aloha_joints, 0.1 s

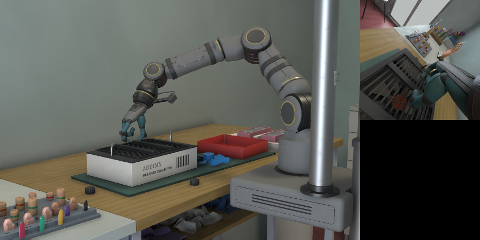R joints 27 44 61 91 -4 48 -66, 473 232 102, 0 0 -100, 3 100 0, 22, tips 13 15 91, 13 63 91, 5 36 62. Torso joints 457. Base. Camera -517 1225 385, 63 -76 -15, -77 -63 -1
[0.469, 0.766, 1.061, 1.593, -0.070, 0.832, -1.152, 0.28, 0.013, 0.015, 0.091, 0.013, 0.063, 0.091, 0.005, 0.036, 0.062, 0.457, 0.000, 0.000, 0.000]

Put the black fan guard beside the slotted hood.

[0.483, 0.795, 1.060, 1.620, -0.067, 0.782, -1.176, 0.22, 0.013, 0.018, 0.091, 0.014, 0.058, 0.091, 0.005, 0.036, 0.062, 0.457, 0.000, 0.000, 0.000]
